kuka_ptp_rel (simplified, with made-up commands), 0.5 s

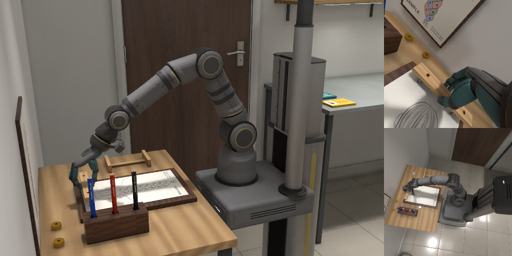R joints 0 17 1 105 -2 20 2, 556 16 64, 0 0 -100, 100 0 0, 20, tips 13 23 104, 18 56 105, 3 57 105. Torso joints 429. Base. Camera 639 1172 613, -32 -89 -32, -94 34 -1

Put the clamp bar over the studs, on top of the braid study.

PTP_REL {A1 0.87, A2 0.18, A3 0.73, A4 0.36, A5 0.47, A6 -0.56, A7 -1.13}
GRIP(5.5)
